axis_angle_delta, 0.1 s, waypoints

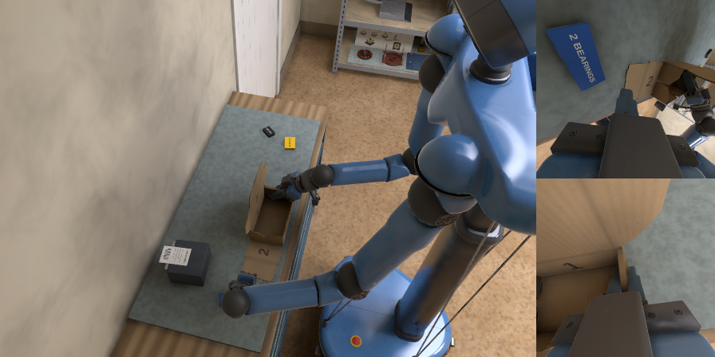R 504 -100 44, 72 1 -69, 2 -100 1, 13. L 485 260 61, 2 -65 -76, 2 -76 65, 0. Base. Camera 280 836 1336, 16 -60 -78, -97 -26 0

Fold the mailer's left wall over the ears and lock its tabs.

right position: 0.0 -0.2 -0.4; rotation: 0.90 -0.43 -0.02 0.8; gripper: 0.5
left position: 0.1 -0.2 -0.6; rotation: -0.28 0.57 0.77 0.9
base: -0.1 0.0 0.0
